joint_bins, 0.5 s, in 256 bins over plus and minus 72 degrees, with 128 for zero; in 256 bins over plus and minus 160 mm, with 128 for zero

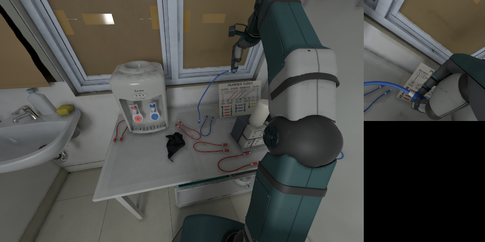R joints -6 19 45 79 0, 614 77 1212, 0 0 -100, 99 11 0, 2, tips 16 35 124, 16 58 126, 6 45 62. Torso joints 437. Base. Camera 22 190 1397, 73 15 -66, 20 -98 0

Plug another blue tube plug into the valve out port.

128 128 128 128 128 0 128 128 128 128 128 128 128 128 128 128 128 128 128
